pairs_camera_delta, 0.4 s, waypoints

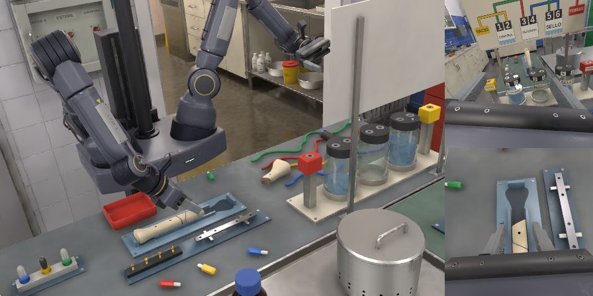R -83 154 1193, 63 46 62, 51 36 -78, 46. L 354 -284 1407, 48 44 -76, -83 52 -22, 110. Base. Camera 741, -9 -88 -47

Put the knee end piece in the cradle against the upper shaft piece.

R: position x=+33 y=-78 z=-5 rotation rx=-0.8 ry=-3.3 rz=-1.4 | L: position x=+0 y=+0 z=+0 rotation rx=+0.0 ry=+0.0 rz=-0.1 | base forward=+0 left=+0 turn_left=+0.0
